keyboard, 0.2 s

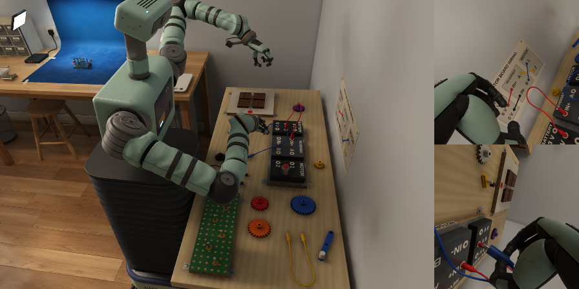R 158 756 983, 78 61 14, -18 -1 98, 2, tips 16 28 90, 15 47 92, 5 38 52. L 159 585 1173, 22 96 -19, -74 29 61, 14, tips 14 -21 91, 14 -59 92, 5 -36 63. Base. Camera 907, -4 64 77, 100 6 0

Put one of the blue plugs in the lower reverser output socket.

R> d30 f23 s10 x2 thumb 0 1 -1 index 0 -1 -1
